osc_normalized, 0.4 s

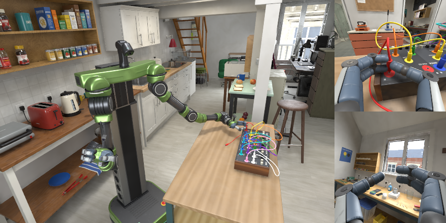R 510 -472 445, 69 -52 50, -68 -70 22, 22, tips 0 -20 130, 12 19 130, -12 19 131. L 536 747 92, 97 22 -6, 22 -97 -10, 2, tips 0 8 125, 12 -11 130, -12 -11 130. Base. Camera 1151 -691 877, -68 62 -39, 69 72 -5

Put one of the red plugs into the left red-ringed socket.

[0.000, 0.000, 0.000, 0.000, 0.000, 0.000, 0.66, 0.000, 0.000, 0.000, 0.000, 0.000, 0.000, 0.000, 0.000, 0.000, -0.008, 0.000, -0.060, 0.000, 0.000, 0.000, 1.00, 0.000, 0.000, 0.000, 0.000, 0.000, 0.000, 0.000, 0.000, 0.000, 0.000, 0.000, 0.000]
